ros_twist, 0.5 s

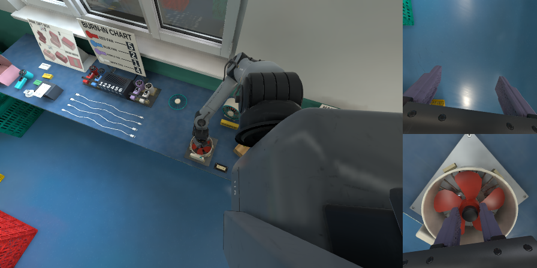R 183 -348 75, 0 0 -100, -80 -60 0, 34. L 327 358 198, 13 -2 -99, -44 -90 -4, 94. Base. Head -86 69. Camera 164 -56 1015, 3 -36 -93, -100 -7 0

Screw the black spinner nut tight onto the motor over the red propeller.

right_twist: {linear: {x: 0.000, y: 0.000, z: 0.000}, angular: {x: 0.00, y: 0.00, z: 0.00}}
right_gripper: {position: 0.000}
left_twist: {linear: {x: 0.000, y: 0.000, z: 0.000}, angular: {x: 0.00, y: 0.00, z: 0.00}}
left_gripper: {position: 0.094}
cmd_vel: {linear: {x: 0.000, y: 0.000}, angular: {z: 0.000}}
head: {pan: 0.00, tilt: 0.00}
